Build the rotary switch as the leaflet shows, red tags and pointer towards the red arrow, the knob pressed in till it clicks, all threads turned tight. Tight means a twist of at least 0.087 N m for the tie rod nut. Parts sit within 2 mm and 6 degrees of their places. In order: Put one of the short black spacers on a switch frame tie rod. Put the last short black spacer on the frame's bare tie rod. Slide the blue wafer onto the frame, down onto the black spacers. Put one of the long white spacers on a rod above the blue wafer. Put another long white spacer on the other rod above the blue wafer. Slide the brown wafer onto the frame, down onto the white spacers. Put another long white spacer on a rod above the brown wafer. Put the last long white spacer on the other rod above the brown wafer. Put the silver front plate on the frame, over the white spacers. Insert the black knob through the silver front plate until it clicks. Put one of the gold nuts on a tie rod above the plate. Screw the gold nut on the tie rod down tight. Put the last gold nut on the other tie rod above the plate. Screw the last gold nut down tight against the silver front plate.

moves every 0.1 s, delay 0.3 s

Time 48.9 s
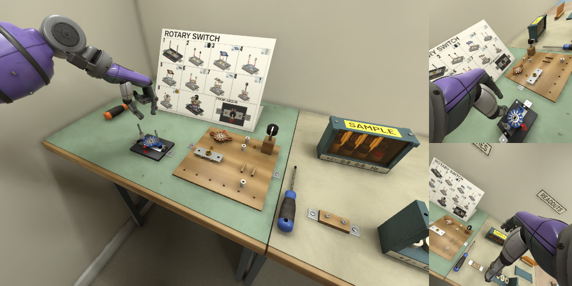C542 R547493295500600500541500591096t515488623i521606624m504606625r487607622e593486243 L454570360511598486422500438009t515470624i515435626m506457574r490460566e390535290 E525542

L568500493500505499500
L569500493500505499500e541507530
L567500494500504500500e544504528
L566500494500504500500e546503525
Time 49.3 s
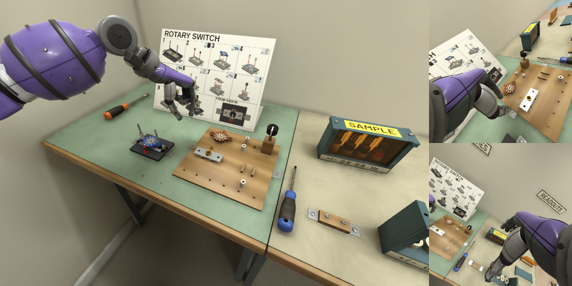C542 R547493295500600500541500591096t515488623i521606624m504606625r487607622e592486243 L479569358510599486419499442009t515470624i515435626m506456574r490460566e401538303 E525542

L558502494501504500500
L547508495501503499500
L528520498
L513532499
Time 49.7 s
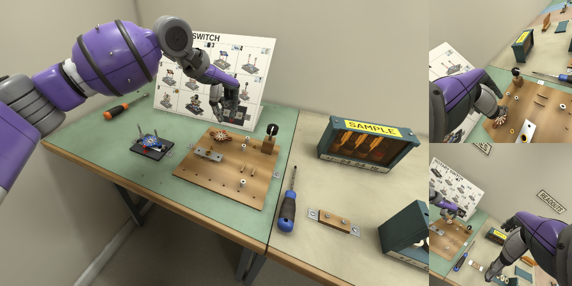C542 R547493295500600500541500591096t515488623i521606624m504606625r487607622e592486243 L510569355509598484415499448009t515470624i515435626m506456574r490460566e420541315 E525542

L504537500500500500500
L501534500
L499526500
L499516500
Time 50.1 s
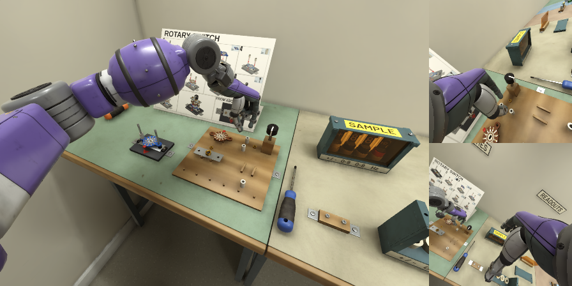C542 R547493295500600500541500591096t515488623i521606624m504606625r487607622e592486243 L521577354509598485414500450009t515470624i515435626m506456574r490460566e430545318 E525542

L499507500
hold
L500500500
hold
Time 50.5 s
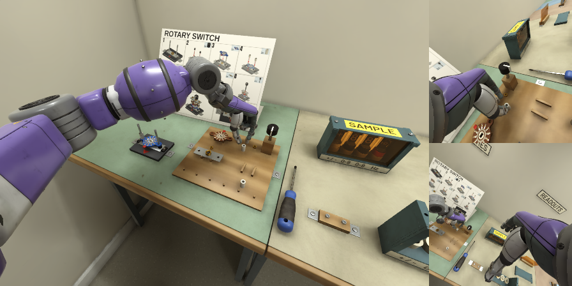C542 R547493295500600500541500591096t515488623i521606624m504606625r487607622e592486243 L521588354509598485414500450009t515470624i515435626m506456574r490460566e429550317 E525542

L500501499
L501505498
L502509498
L501511498
L500512499
L500509500e498500499
